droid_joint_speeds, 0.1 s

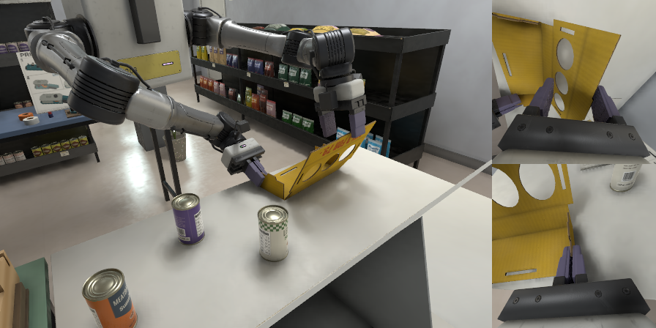R joints 83 9 -122 103 -162 87 123, 536 3 27, 86 -7 -50, -8 -100 0, 2. L joints 77 22 -71 72 -116 89 132, 677 129 147, 25 -2 -97, 97 -7 25, 63. Torso joints 285. Base. Camera 999 -463 411, -66 60 -46, 69 72 -6

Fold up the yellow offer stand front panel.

[0.00, 0.00, 0.00, -0.01, 0.00, -0.01, 0.00, 1.00, -0.04, 0.25, 0.05, 0.66, 0.05, 0.23, 0.38, 0.66, 0.000, 0.000, 0.000, 0.00]
